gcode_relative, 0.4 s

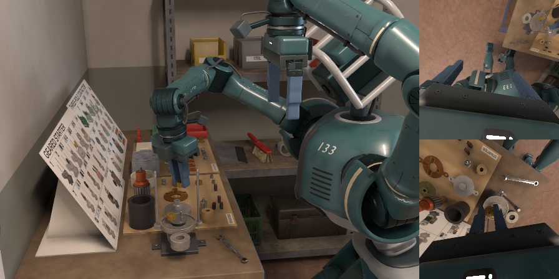R 428 -85 164, -13 -12 -98, -66 75 0, 19. L 262 188 417, 0 0 -100, 0 -100 0, 110. Base. Camera 502 987 625, -13 -94 -32, -99 14 -1

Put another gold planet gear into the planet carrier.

T1 G91 G1 X1.4 Y10.1 Z-44.7 A-0.2 B0.2 C0.0 S11.8
